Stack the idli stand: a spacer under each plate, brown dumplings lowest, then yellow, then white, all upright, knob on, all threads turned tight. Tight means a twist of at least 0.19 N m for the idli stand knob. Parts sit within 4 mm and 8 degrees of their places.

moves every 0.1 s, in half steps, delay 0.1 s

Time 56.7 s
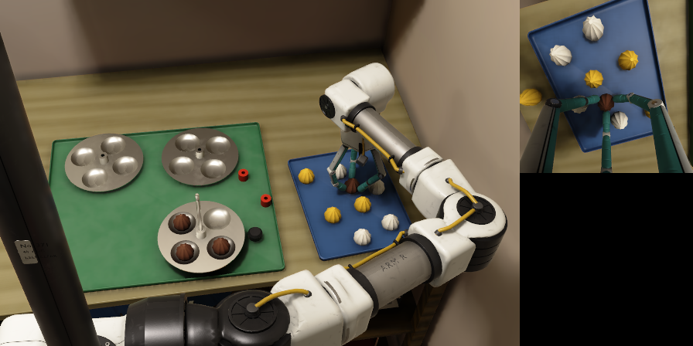C550 R553788485500600500418500557029t500479699i518510699m482510699e579709396

R403460461500504500500e499488504
R386470455e496490509
R374478452500504500500
R370482451498504500500
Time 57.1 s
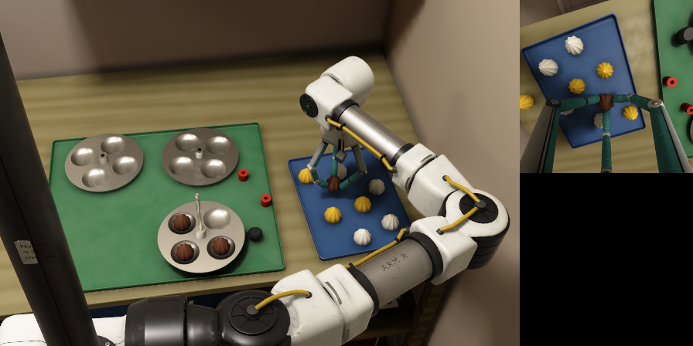C550 R539781480500600501419500558029t500479699i518510699m482510699e579707396

R370484451498504500500
R370484451500504502500
R371486449500504502500
R371486449500504502500e469504540
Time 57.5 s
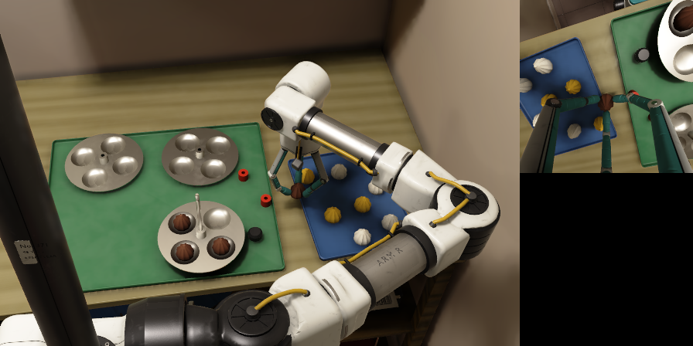C550 R518778472501600500420500560028t500479699i518510699m483510699e576707401

R371486449500504500500e461500548
R372484451500504500500e459498549
R378486453500504500500
R388492455
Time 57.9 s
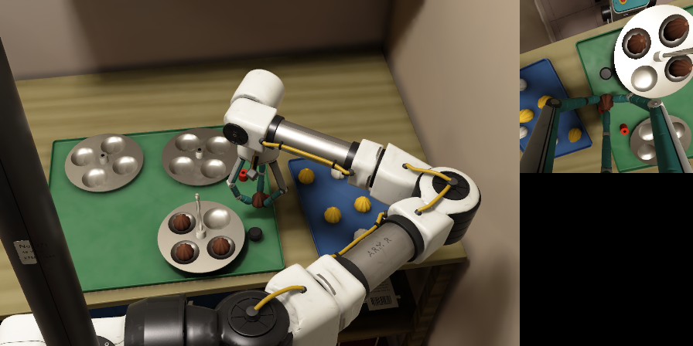C550 R498776464501600501422500562028t500479699i518510699m483510699e570707408

R405508461498504501500
R425522471
R451532481
R474534489
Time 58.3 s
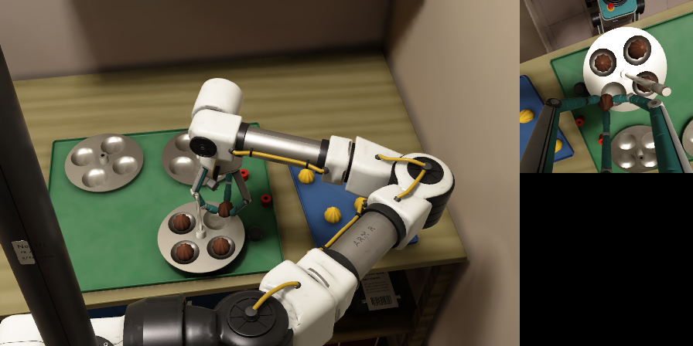C550 R483776459501600500423500564028t500479699i518510699m483510699e562709416

R489524493
hold
hold
R498498500502500500500
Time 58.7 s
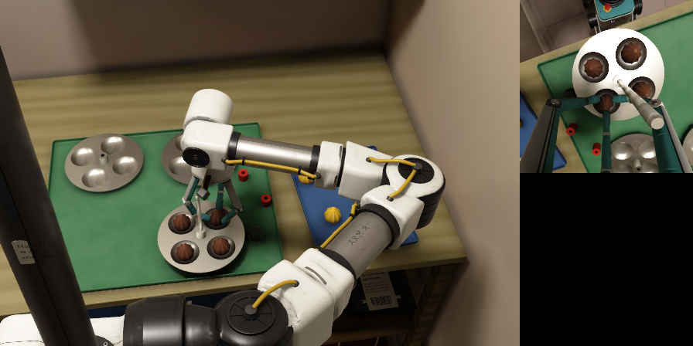C550 R478782457500600499423500564028t500479699i517510699m483510699e560712417

hold
hold
hold
R499498498t500502499i498498499m502499499
R499500498t500499500i500500501m500500501
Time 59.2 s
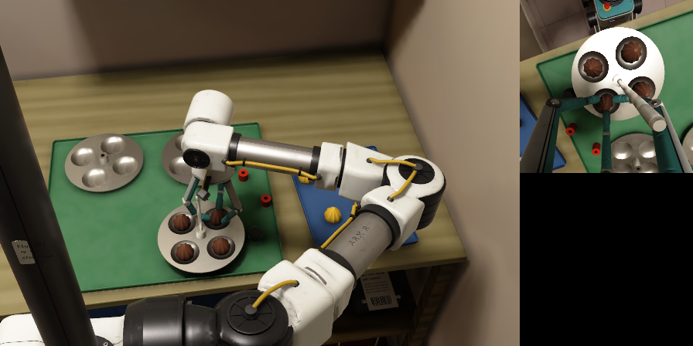C550 R478782457500600500423500564028t500479699i517510699m483510699e561712417

Ri501501500m499500500
R498496500t500498500i501501500m499501500
R497478497t500498500i502501499m498501499
R497456497t500497500i503501500m497502500
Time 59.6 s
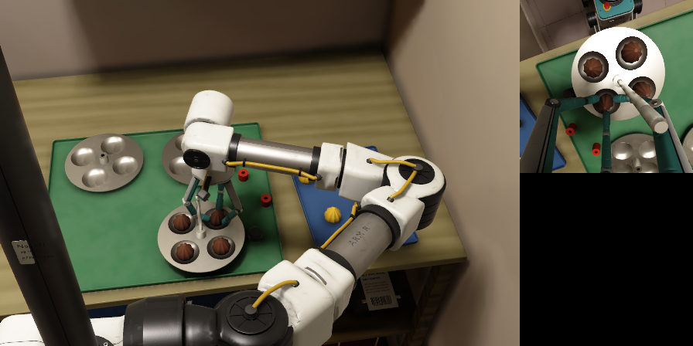C550 R478782457500600500423500564030t500478699i518510699m482510699e561712417

R496432491t500497500i503502500m496502500
R499424489i503502500e504462501
R519446505
R545480528t500502501i498499501m501499501
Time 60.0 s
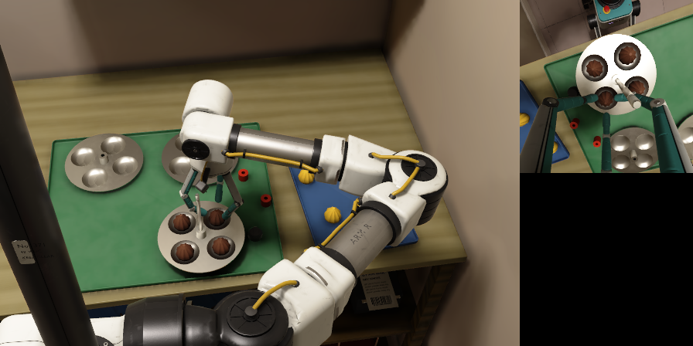C550 R478774456500600500423499564038t500474699i522513699m478513699e561708417

R571514553t500504501m503498501
R590532570t500504500i496498500m504498500
R597542572t500505499i495497499m506497499
R599544566500500498500t500501500i499499500m501499500
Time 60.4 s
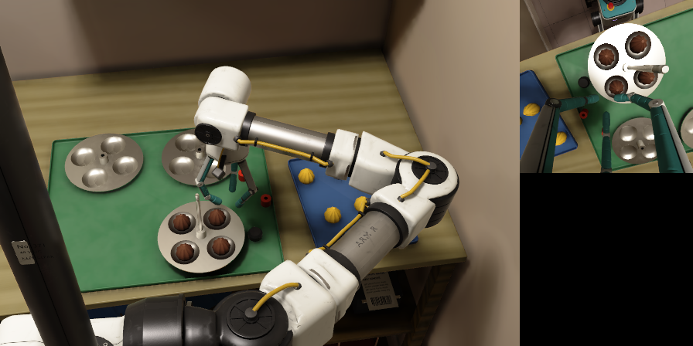C550 R487773463499600500423500564033t500477700i520511700m480511700e565707414

R584542552
R565534537
R538520522
hold
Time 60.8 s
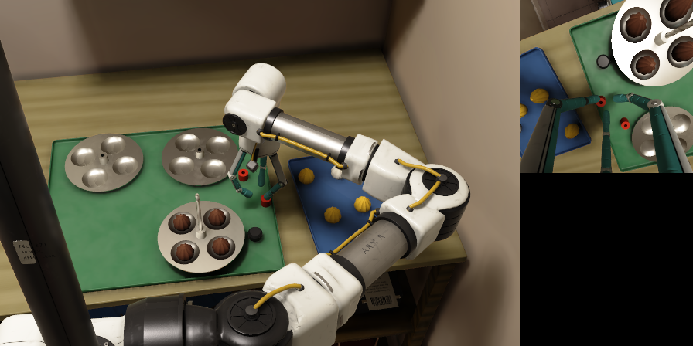C550 R502780473500600499423500564030t500479700i519510700m482510700e568710410

hold
R499498498
hold
hold
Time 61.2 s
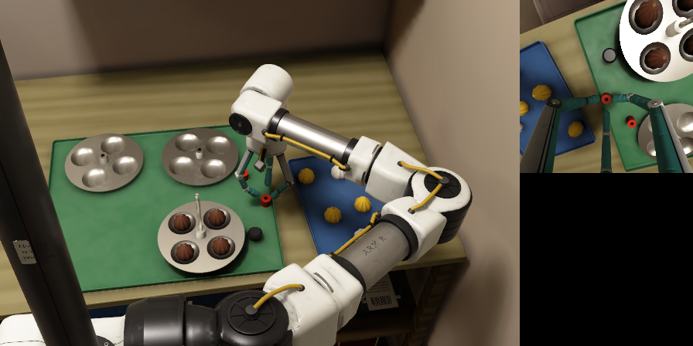C550 R504782474500600500423500564030t500479700i519510700m482510700e569710409

R499512498e503500497
R496526499i499500500
R496536499
R496540499
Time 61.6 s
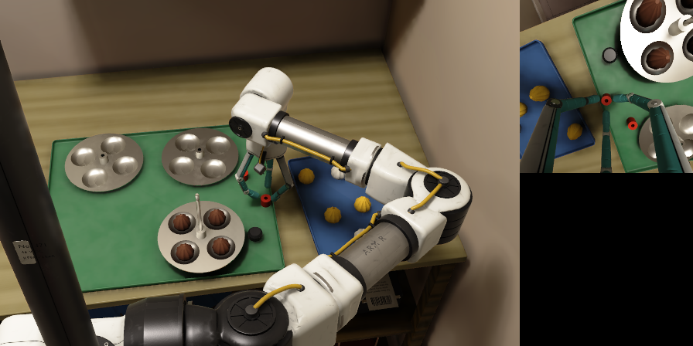C550 R504783474500600500423500564030t500479700i519510700m482510700e569710409

R499532498
R499522498
R499510498
R499504498
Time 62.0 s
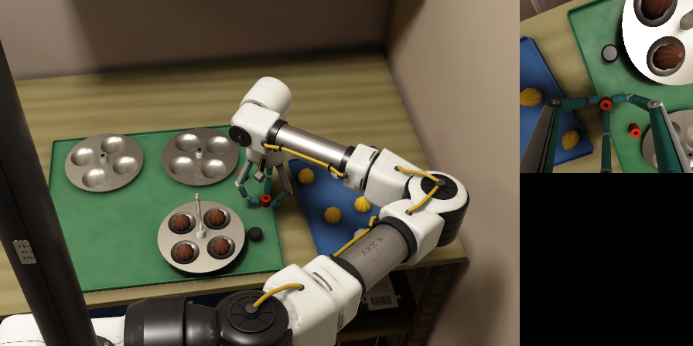C550 R504789474500600500423500564029t500479700i518510700m482510700e568712409

Rt500503500i497498500m503499500
Rt500505500i496497500m505498500
Ri496497500
Rt500505500i495498500m504497500
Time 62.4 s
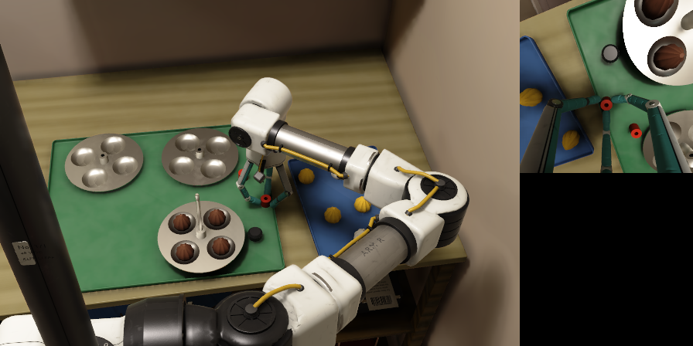C550 R504790474501600500423500564023t500481699i515508700m485509700e568713409

Rt500505500i499500500m505497500
Rt500501500i498500500m501499500
Rt500505498i492495497m508496497
Rt500510496i485491494m514492494
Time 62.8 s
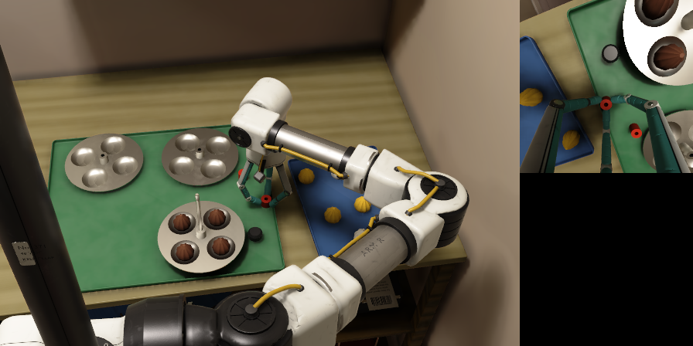C550 R504790474501600500423500564020t500483700i514508700m486508700e568713409

Rt500514495i481489492m518490492
Ri482490493
hold
hold
R493478494
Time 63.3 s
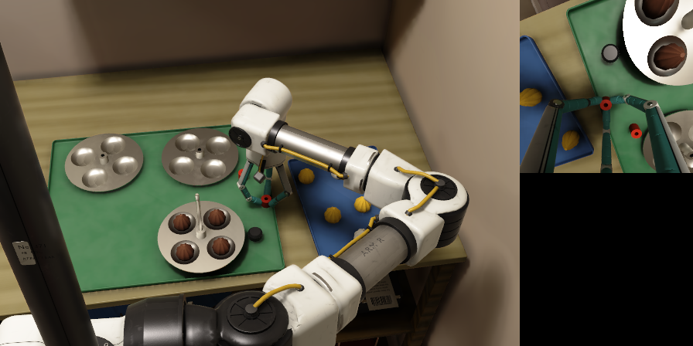C550 R504790474500600500423500564017t500484698i513507699m487508699e568713409

R488456491
R474426479
R460406463
R441398446e496462509
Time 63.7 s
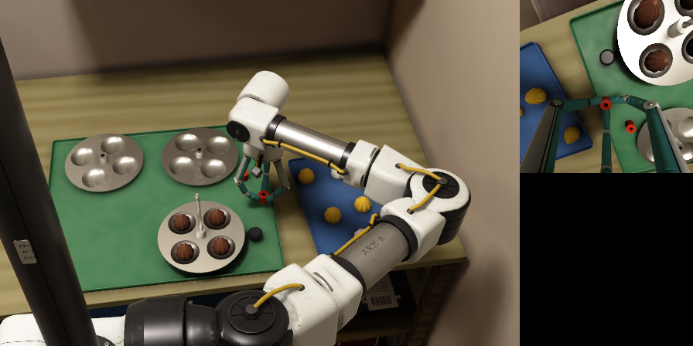C550 R502783473500600500423500564017t500484698i513507699m487508699e568711409

R429394437e487458517
R424392433
R424390433
R426386436
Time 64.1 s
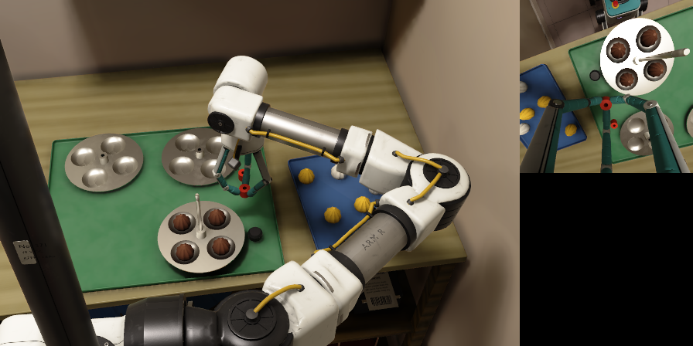C550 R493768464500600501423500564017t500484698i513507699m487508699e567705412

R426388436
R422394435
R420410434
R428440441e466462527
